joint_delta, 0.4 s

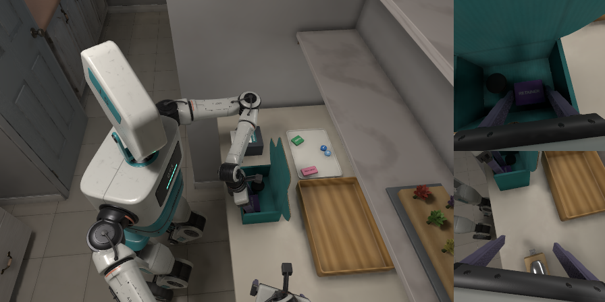R joints 77 42 -55 78 -88 101 -51, 545 -227 142, 3 36 -93, 100 -7 0, 128. L joints 89 29 -98 124 -115 92 115, 412 103 24, 34 11 -93, 32 -95 0, 84. Torso joints 305. Base. Camera 427 -440 1089, -13 58 -80, 97 23 1

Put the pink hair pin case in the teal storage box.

L506501507501510505497498
